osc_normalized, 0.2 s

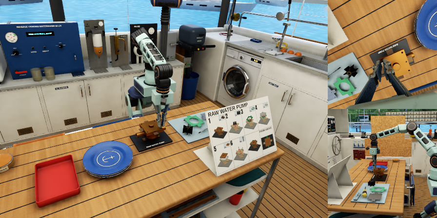R 580 -217 129, 1 0 -100, -16 -99 0, 8. Base. Camera 1385 -662 745, -75 43 -50, 47 88 5

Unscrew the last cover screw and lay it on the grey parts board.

[0.002, 0.051, 0.109, 0.000, -0.001, -0.041, 1.00, 0.000, 0.000, 0.000]
